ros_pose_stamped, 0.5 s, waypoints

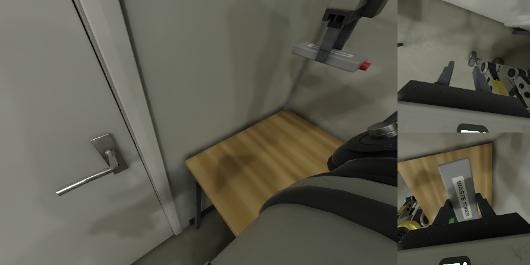R 255 -543 1216, -1 -14 -99, -1 -99 14, 56. L 200 344 794, 0 0 -100, 0 -100 0, 44. Base. Head -36 45. Camera 110 -48 1350, 57 -41 -71, -59 -81 0
right_pose: {position: {x: 0.2546, y: -0.5426, z: 1.2156}, orientation: {x: 0.998, y: -0.007, z: -0.003, w: 0.068}}
right_gripper: {position: 0.0559}
left_pose: {position: {x: 0.1999, y: 0.3439, z: 0.7943}, orientation: {x: -1.000, y: 0.000, z: -0.001, w: 0.000}}
left_gripper: {position: 0.0443}
base: {forward: 0.0000, left: 0.0000, turn_left: 0.000}
head: {pan: -0.628, tilt: 0.787}

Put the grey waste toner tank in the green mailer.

right_pose: {position: {x: 0.2506, y: -0.5427, z: 1.2172}, orientation: {x: 0.998, y: -0.007, z: 0.000, w: 0.068}}
right_gripper: {position: 0.0460}
left_pose: {position: {x: 0.1977, y: 0.3440, z: 0.7952}, orientation: {x: -1.000, y: 0.000, z: -0.003, w: 0.000}}
base: {forward: -0.0640, left: 0.0000, turn_left: 0.001}
